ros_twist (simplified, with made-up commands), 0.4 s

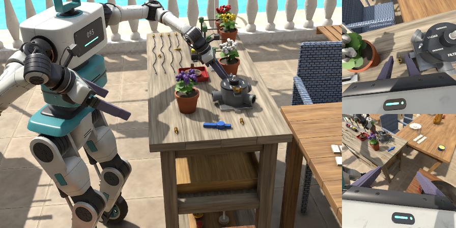R 457 -401 343, 39 64 -66, 81 -58 -9, 128. L 568 424 52, 53 18 -83, 33 -94 0, 41. Base. Camera 1027 -1328 932, -34 79 -51, 93 36 -5

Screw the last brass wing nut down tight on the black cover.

right_twist: {linear: {x: 0.000, y: 0.000, z: 0.000}, angular: {x: 0.00, y: 0.00, z: 0.00}}
right_gripper: {position: 0.128}
left_twist: {linear: {x: 0.000, y: 0.000, z: -0.047}, angular: {x: 0.01, y: 0.02, z: 0.00}}
left_gripper: {position: 0.041}
cmd_vel: {linear: {x: 0.000, y: 0.000}, angular: {z: 0.000}}
